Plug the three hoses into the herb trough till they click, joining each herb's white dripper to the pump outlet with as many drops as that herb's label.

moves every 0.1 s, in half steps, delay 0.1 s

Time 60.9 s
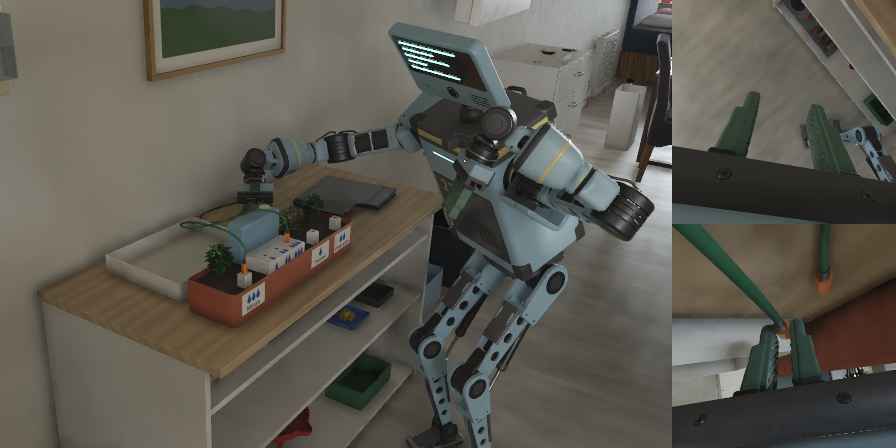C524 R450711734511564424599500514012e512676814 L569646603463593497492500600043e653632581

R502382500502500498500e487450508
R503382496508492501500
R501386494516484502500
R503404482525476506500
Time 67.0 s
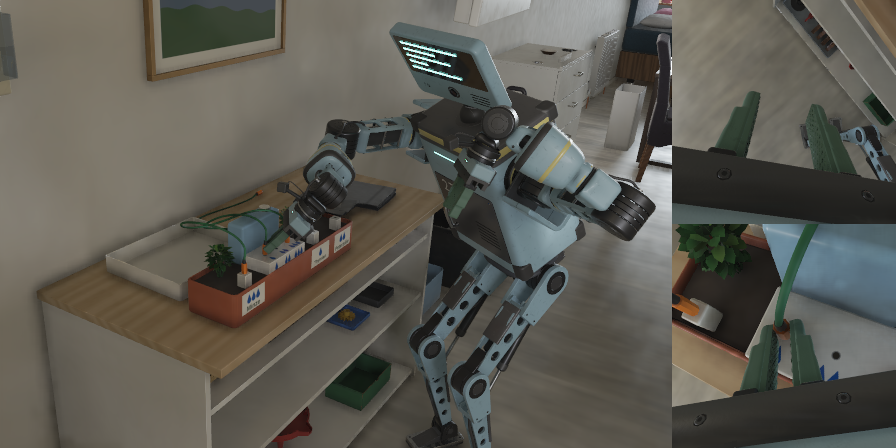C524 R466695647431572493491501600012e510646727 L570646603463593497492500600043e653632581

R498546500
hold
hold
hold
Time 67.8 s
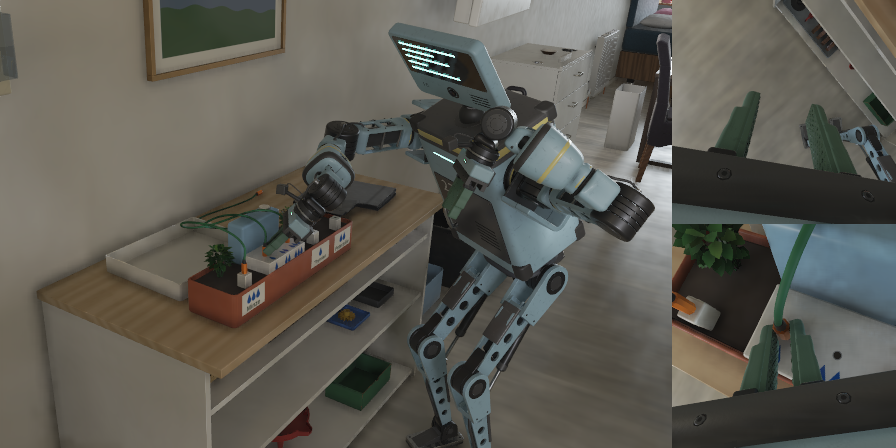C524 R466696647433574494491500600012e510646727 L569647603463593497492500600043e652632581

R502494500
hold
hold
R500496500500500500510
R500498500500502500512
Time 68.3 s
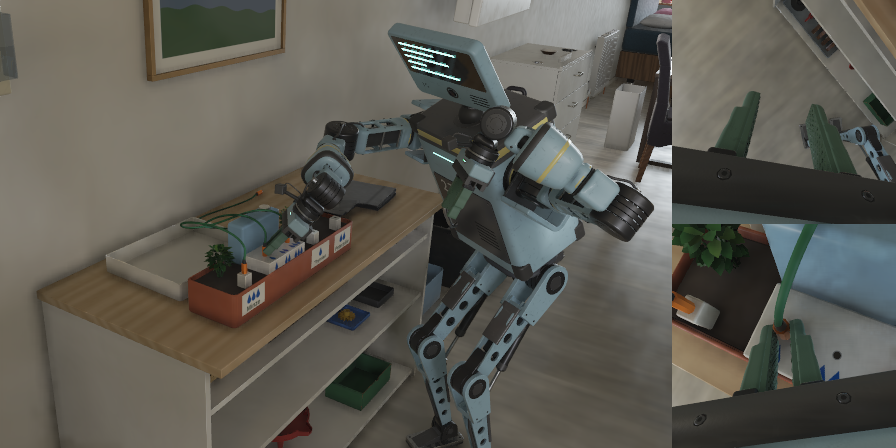C524 R466696647434575494491500600012e510646727 L569646603463593497492500600043e652632581

R500502500
R504504501500500500500
R518494503
R536476504
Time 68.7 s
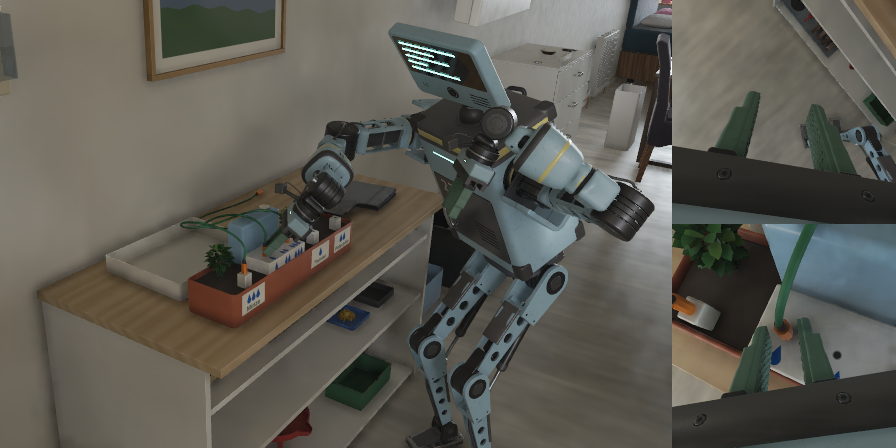C524 R466696647434575494492501600024e510646727 L569646603463593497492500600043e653632581

R550444504e499458508
R552412504
R542392504500504498500
R531388507501508496500
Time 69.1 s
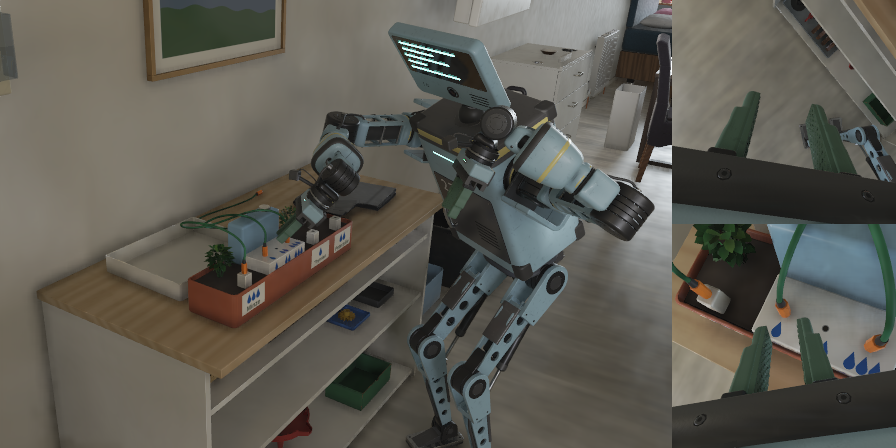C524 R476681648434575494492501600024e510636728 L569646603463593497492500600043e653632581

R518386513501510494500e517438497
R504390529502514490500e514440504
R479412557500518490500e495454530
R455444582500518490497e478470553
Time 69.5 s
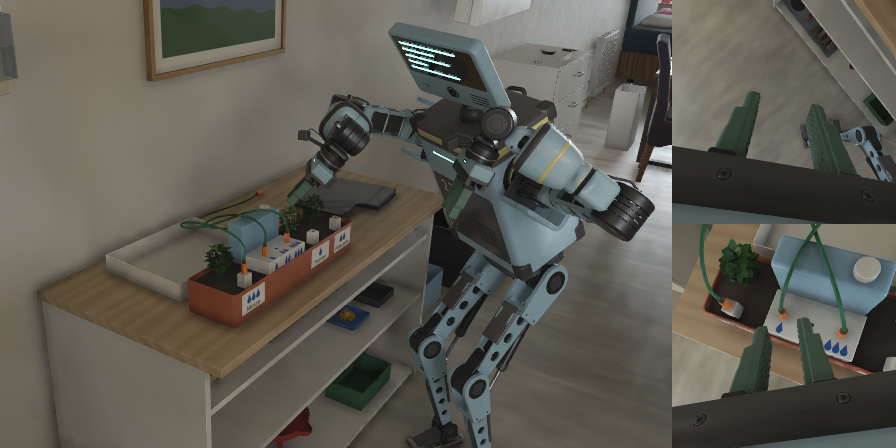C524 R479657652438578500501501600024e512624731 L569646603463593497492500600043e653632581

R439480596500518490500e467488570
R432504599500518490500
R432516599500518490500
R432522599500518490500
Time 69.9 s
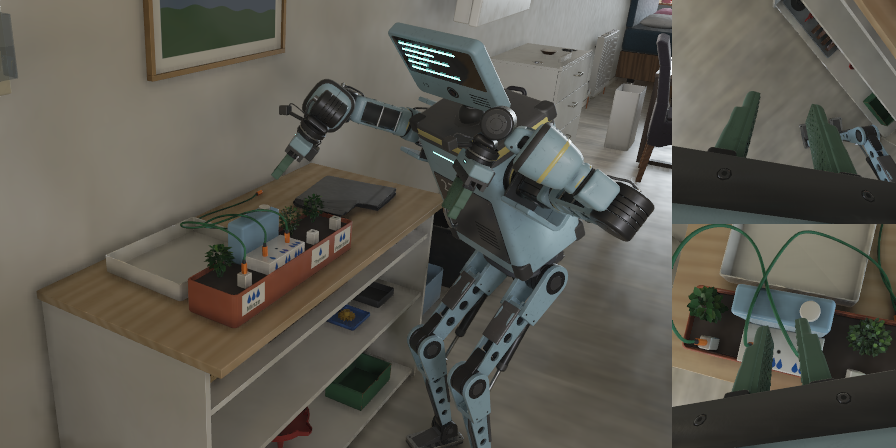C524 R466654673444583507514501599021e504624746 L569646603463593497492500600043e653632581

R432526597500518490500
R433526595499518492497e480516564
R433522595497518491497e485510560
R432522597498518490500e488512555
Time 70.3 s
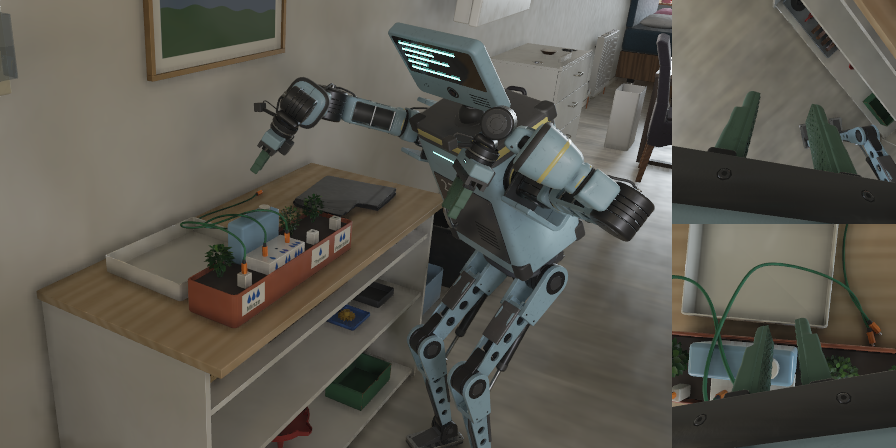C524 R451659694452586513527500596018e500627761 L569646603463593497492500600043e653632581

R432524597498518490500e490518551
R433524595495518491500e493516547
R433528595497518491500e494518538
R433530593497516491500e495518530
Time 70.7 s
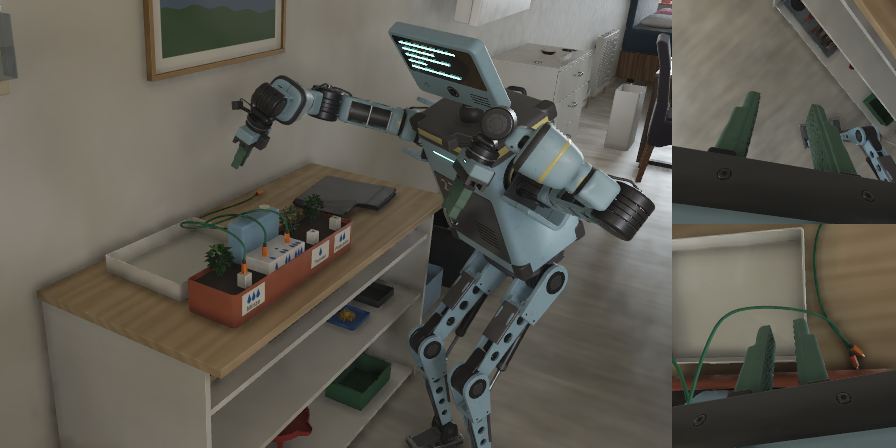C524 R436664715460590517540500591018e498631770 L569647603463593497492500600043e653632581

R436544587495516491500e494522523
R443562580495518493500e495528517
R453584568497516493500
R464596549497512495500
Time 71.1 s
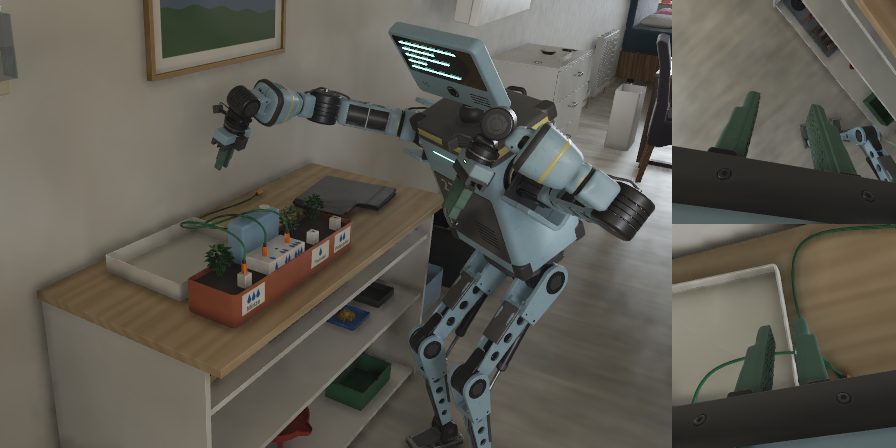C524 R422675733469593519552500586018e497637774 L569647603463593497492500600043e653632581

R477610531498508498500
R487616518
R495610507
R500598502e500542500
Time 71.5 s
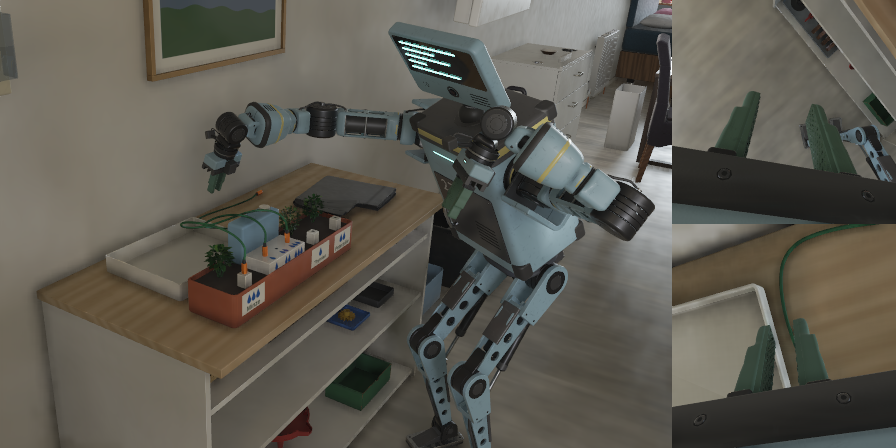C524 R418699740471594519556500583018e496650775 L569646603463593497492500600043e653632581

R500572498500500500500e501528494
R500542498
R500520498
R500504500
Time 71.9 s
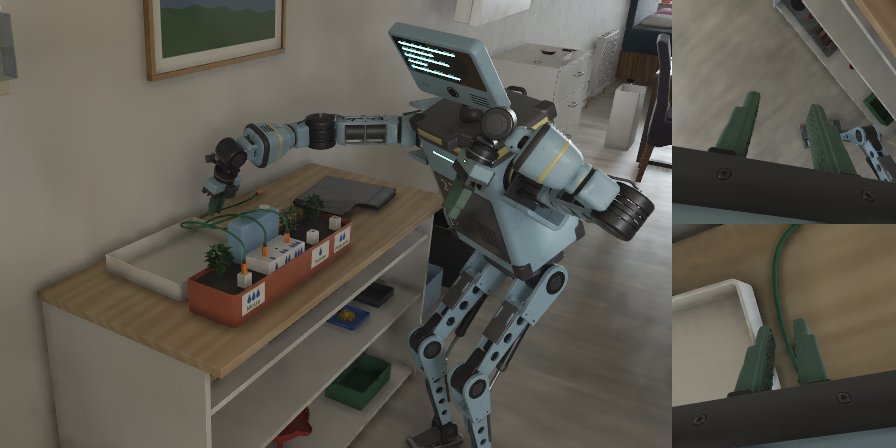C524 R418713740471594519556500583018e496654774 L569647603463593497492500600043e653632581

hold
hold
R500512500498496500500
R500524500498494498500
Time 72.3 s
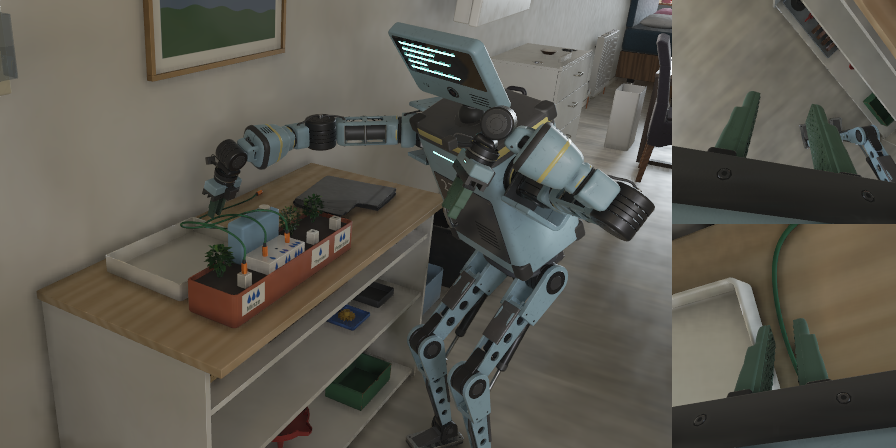C524 R418713739471594519555500583018e496654774 L569646603463593497492500600043e653632581

R500532500500494498500
R500534498500496500500
R500538498
R500538498
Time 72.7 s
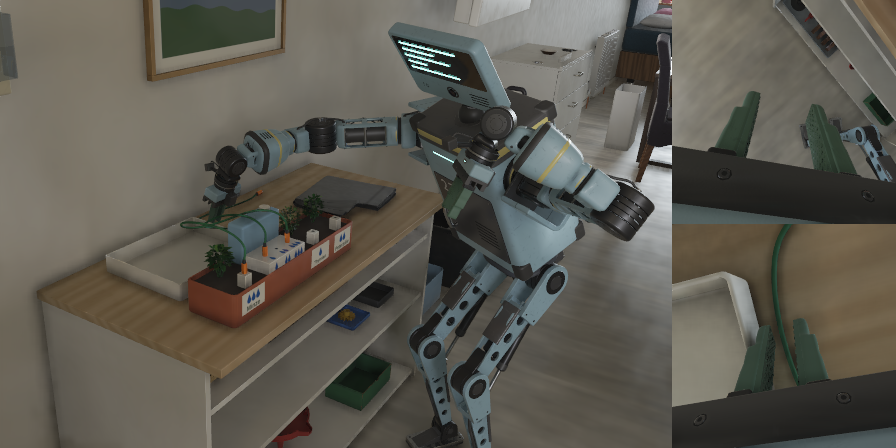C524 R418720740471594518552500585018e497658773 L569646603463593497492500600043e653632581

R500532500
R500528500
R500518500
R500512500
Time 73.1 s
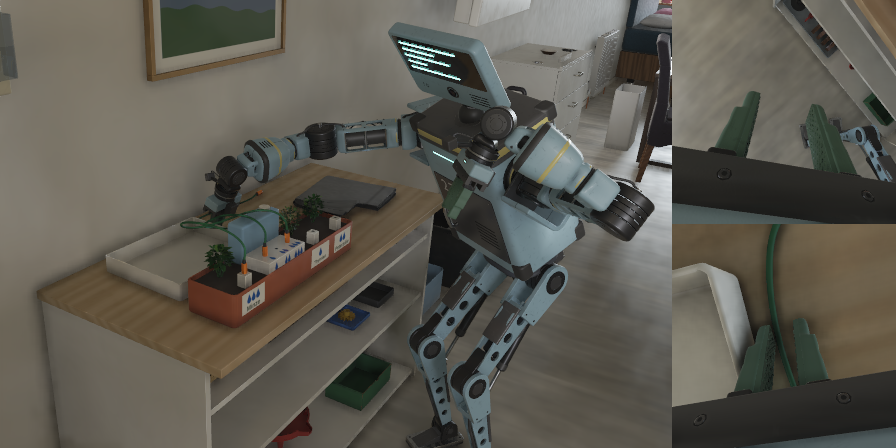C524 R418727739471594517552500585018e497661772 L569646603463593497492500600043e653632581

hold
hold
hold
R500506502500500500497
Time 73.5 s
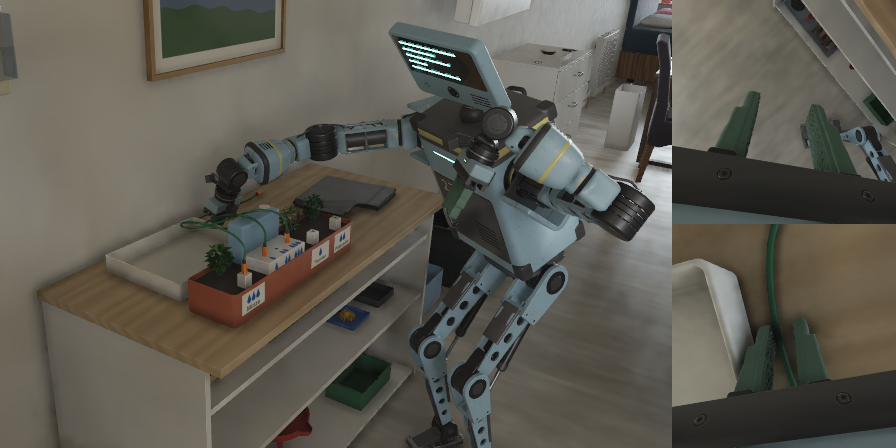C524 R418727739471594517552500585018e497662772 L569646603463593497492500600043e653632581

hold
R500506502500500500497
hold
R500506502502500498497
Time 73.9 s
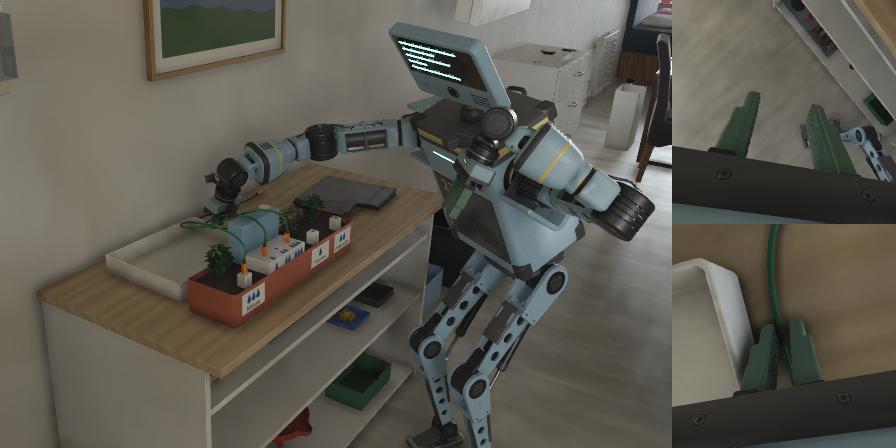C524 R418727739471594517552501585012e497662772 L569646603463593497492500600043e653632581

hold
R500506502500500500497
hold
hold
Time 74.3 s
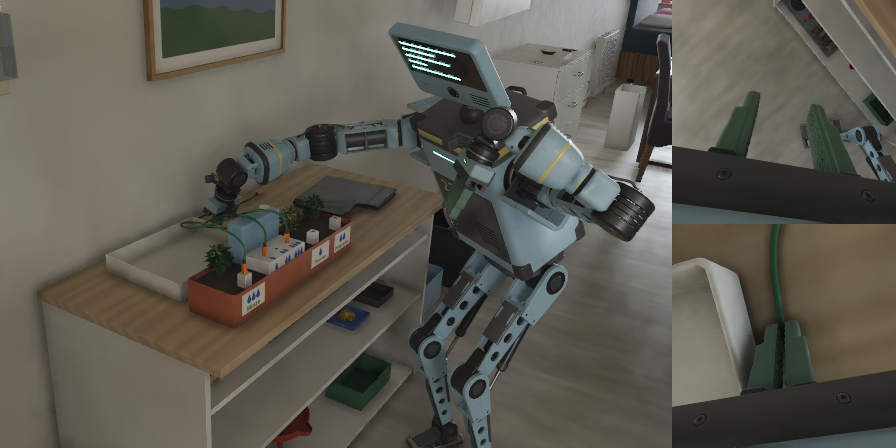C524 R418727739471594517552501585005e497662772 L569646603463593497492500600043e653632581

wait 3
R495496509
R489484519
R480460527
R474440535
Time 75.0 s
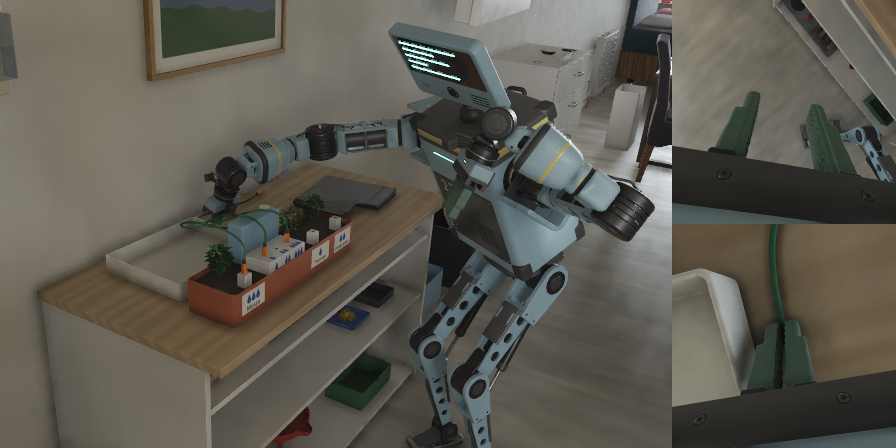C524 R416725742471594517552500585005e497660773 L569647603463593497492500600043e653632581

R474426536
R480424537500498498500e498458512
R488420539502490498500e500454528
R496418538502484500500
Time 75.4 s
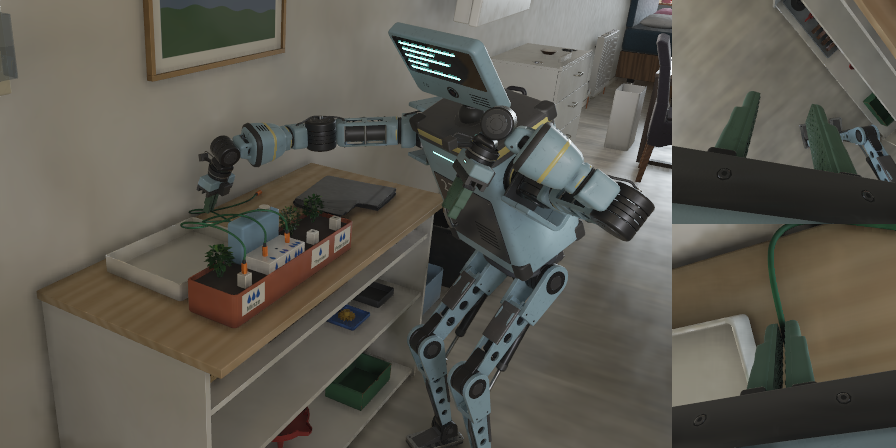C524 R411709750471594517551500586005e496651776 L569647603463593497492500600043e653632581

R505418533500482500500
R511420532500480500500
R514418528500480500500
R516424527500482500500
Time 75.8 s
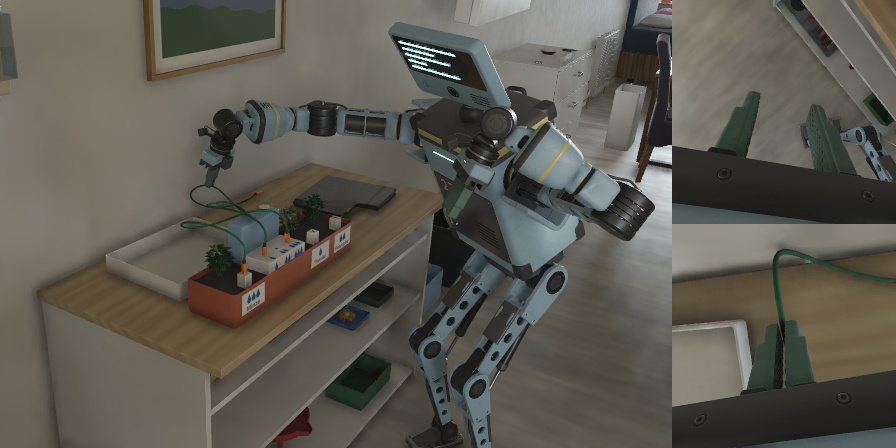C524 R412691757468594513538500593005e497644789 L569646603463593497492500600043e653632581

R513444520500488498500
R508466513500494498500
R503486505
hold
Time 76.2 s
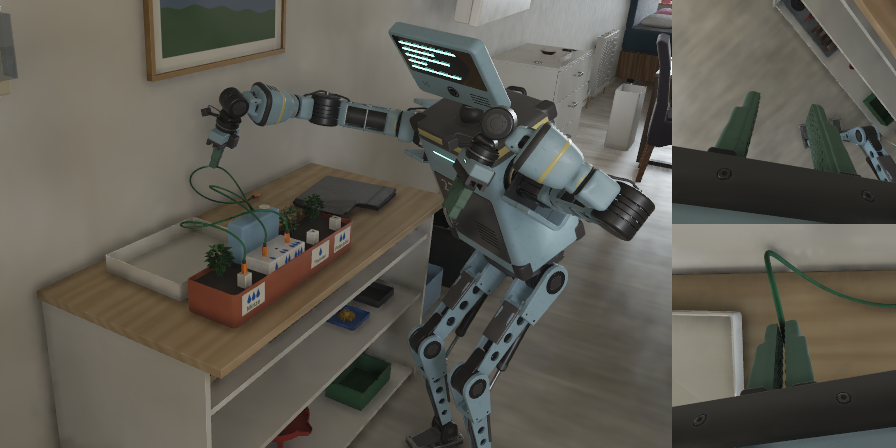C524 R415680761468594511531499595005e499641793 L569646603463593497492500600043e653632581

R500500500
hold
hold
hold
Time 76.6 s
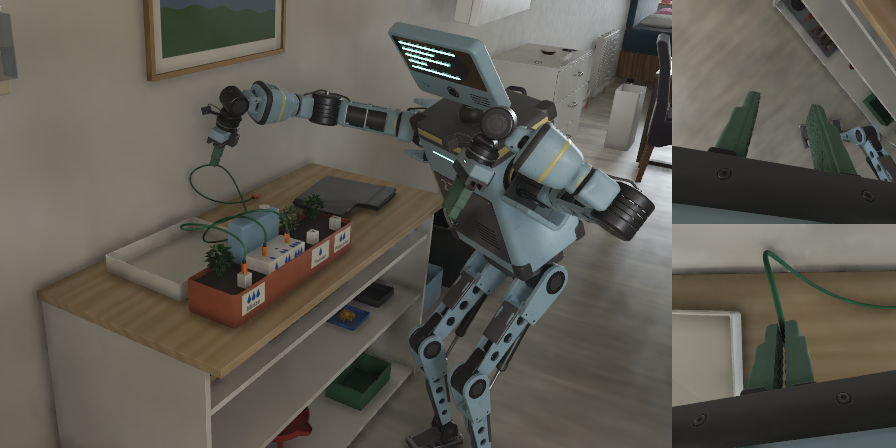C524 R415680761468594511531499595005e499641793 L569646603463593497492500600043e653632581

hold
hold
hold
hold
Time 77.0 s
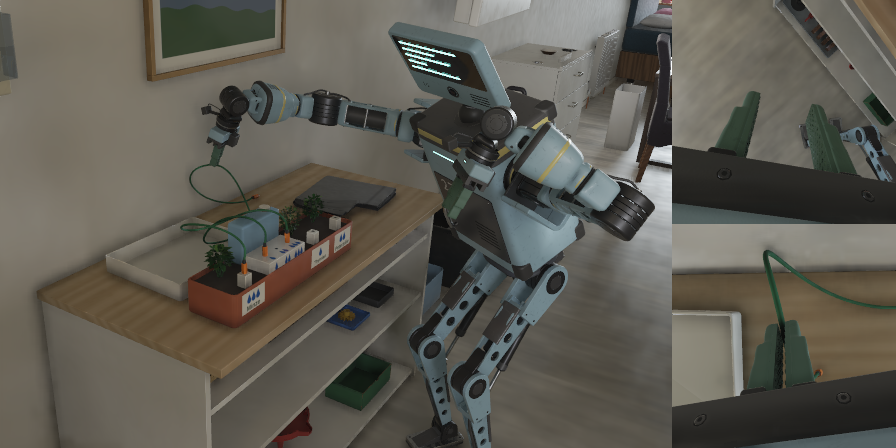C524 R415680761468594511531499595005e499641793 L569646603463593497492500600043e653632581

hold
hold
hold
hold
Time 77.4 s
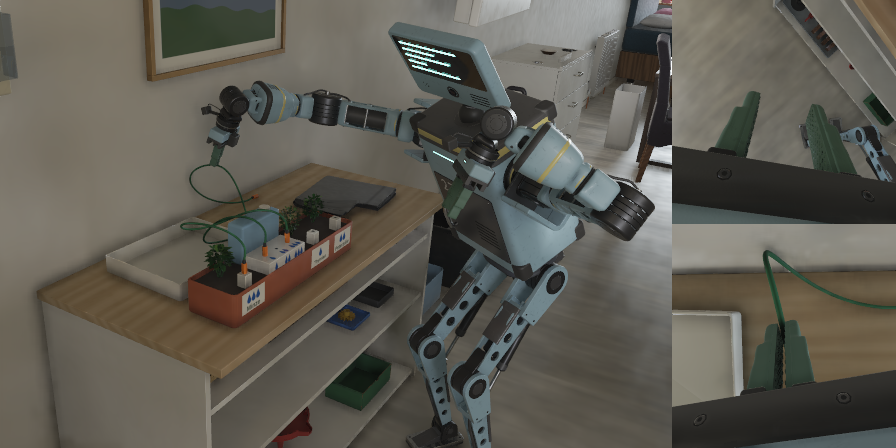C524 R415680761468594511531499595005e499641793 L569646603463593497492500600043e653632581

hold
hold
hold
hold
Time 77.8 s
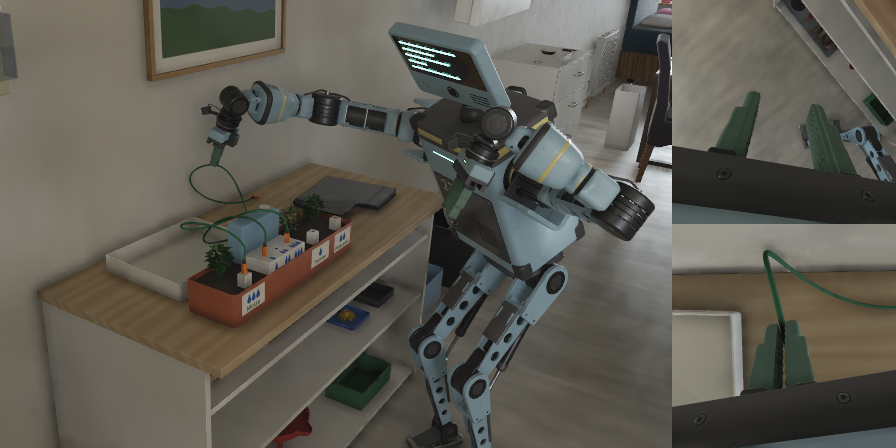C524 R415680761468594511531499595005e499641793 L569646603463593497492500600043e653632581

R507504507500490500500
R514506514500480500500e514498543
R523504522500468500500
R529498525498456498500
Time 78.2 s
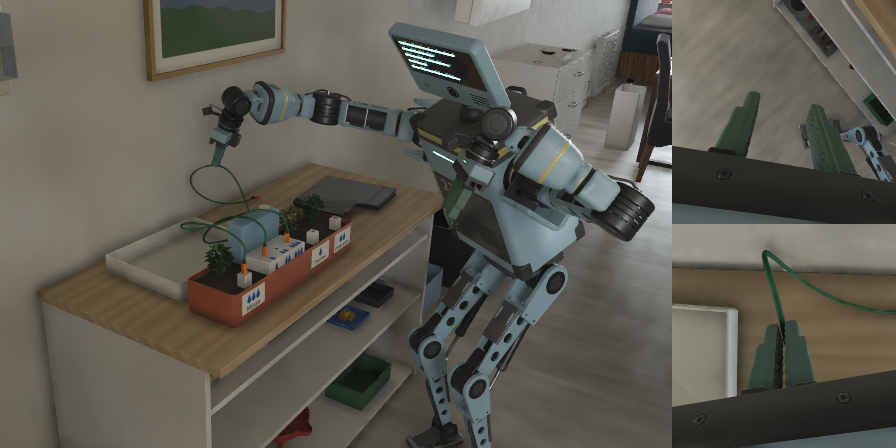C524 R417681763467594508521499598005e501641801 L569647603463593497492500600043e653632581

R531498525498448498500
R531500525498448500500
R531500523498448500500
R531502523500448498500
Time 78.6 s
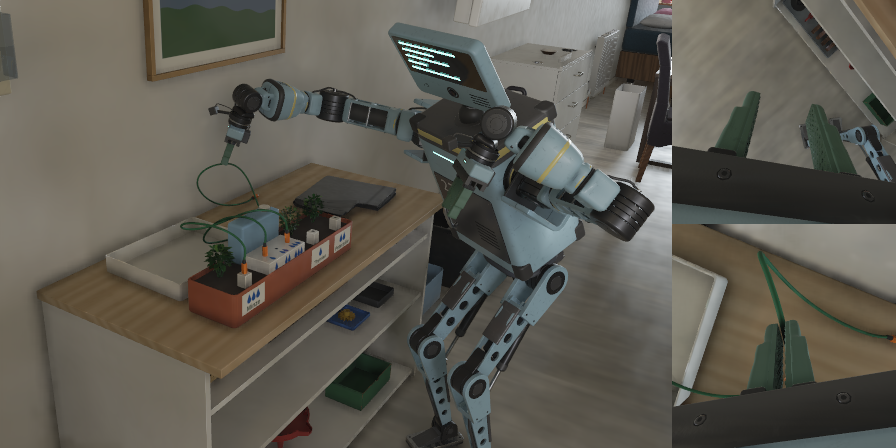C524 R423681768467594495483500599005e507643814 L569646603463593497492500600043e653632581

R533504521500446498500
R533506519500448498500
R533510519498448500500
R536520516498448500500e523504534
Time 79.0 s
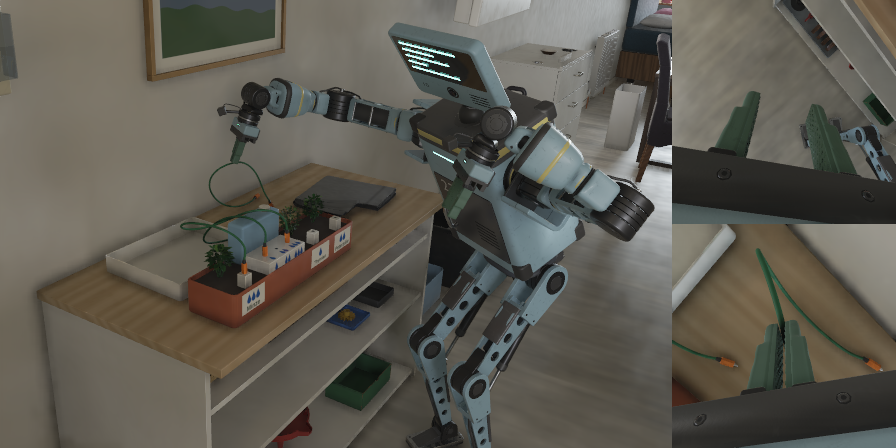C524 R431682773472594483447499585005e512645823 L569646603463593497492500600043e653632581

R536542505500450498500
R530562488500454498500
R519580471500462500500
R504586458498468500500
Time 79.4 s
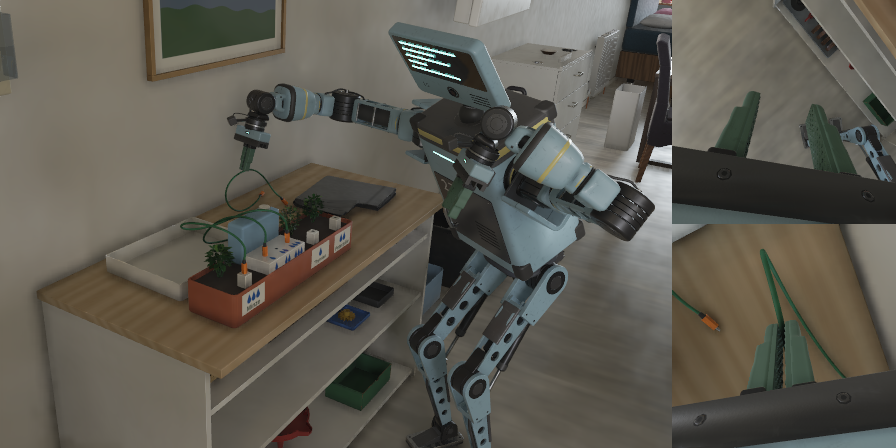C524 R437692772480594474420500561005e515648826 L569646603463593497492500600043e653632581

R497588451498474500500
R493588450500480500500
R490584450500486500500e474524460
R487580451500488500500e474524456
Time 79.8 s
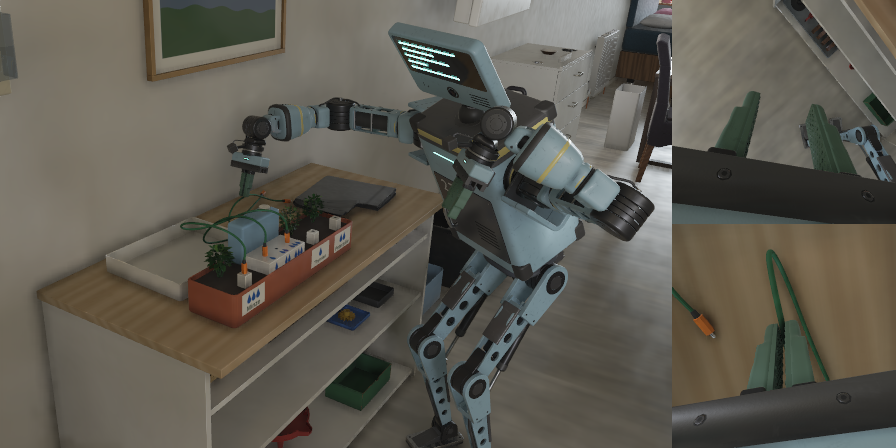C524 R437712762485594470411500545005e509654819 L569646603463593497492500600043e653632581

R488566460500492500500e476524458
R491556466500494500500e483524465
R493538477500496502500e488516476
R496522487
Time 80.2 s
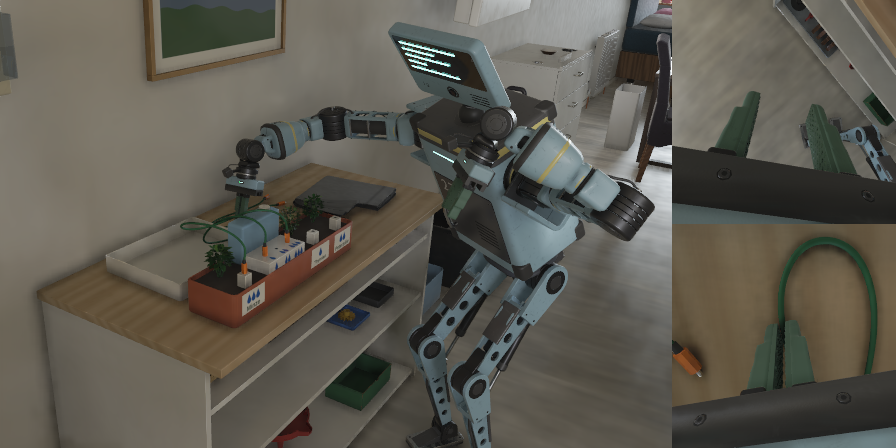C524 R435725754487594469408500540005e506659811 L569647603463593497492500600043e653632581

R499508496
R500502498
hold
hold
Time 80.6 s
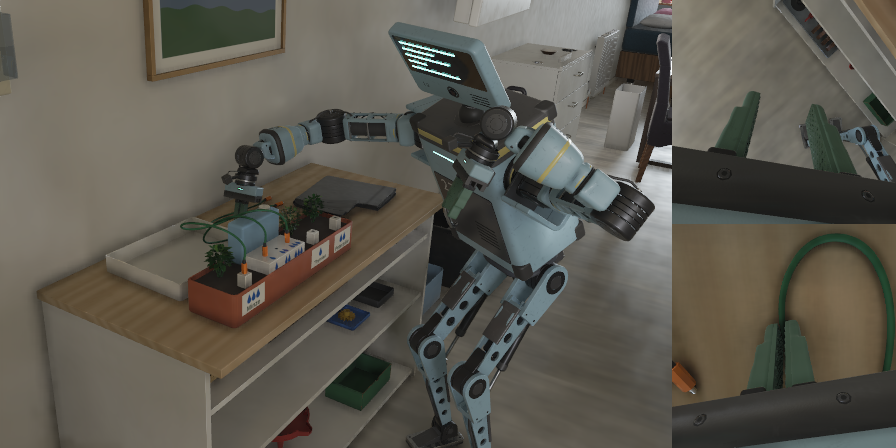C524 R434727752486594469408500539005e505659811 L569646603463593497492500600043e653632581

hold
R500500500500498500515
hold
hold
hold
